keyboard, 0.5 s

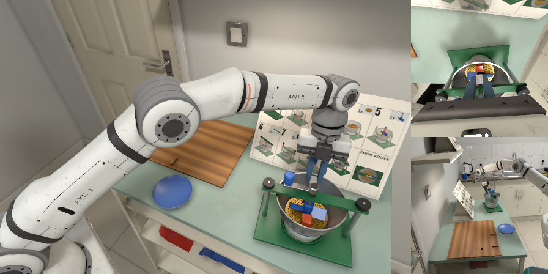R 239 524 410, -8 97 -23, 94 0 -35, 15. Base. Camera 693, -6 66 75, 100 8 0

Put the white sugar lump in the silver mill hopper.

> a2 f37 s8 x3
